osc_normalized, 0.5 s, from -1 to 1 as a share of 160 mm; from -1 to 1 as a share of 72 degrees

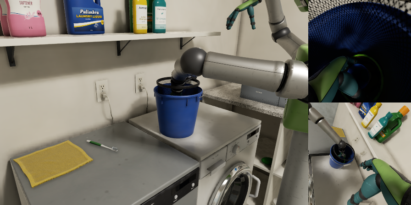R 379 -230 538, 0 0 -100, 89 45 0, 96, tips 15 -12 123, 21 106 124, 4 106 125, -13 107 122, -28 104 102. L 583 -1 103, -36 5 -93, -82 45 34, 96, tips 15 12 123, 21 -105 124, 4 -106 126, -13 -107 121, -28 -104 102. Camera 102 969 544, 52 -78 -33, -83 -56 0

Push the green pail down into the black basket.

[0.000, 0.000, 0.000, 0.000, 0.000, 0.000, -1.00, 0.000, 0.000, 0.000, 0.000, 0.000, 0.000, 0.000, 0.000, 0.000, 0.000, 0.000, 0.000, 0.000, 0.000, 0.000, 0.052, -0.017, -0.045, -0.007, -0.016, -0.031, -1.00, 0.000, 0.000, 0.000, 0.000, 0.000, 0.000, 0.000, 0.000, 0.000, 0.000, 0.000, 0.000, 0.000, 0.000, 0.000]
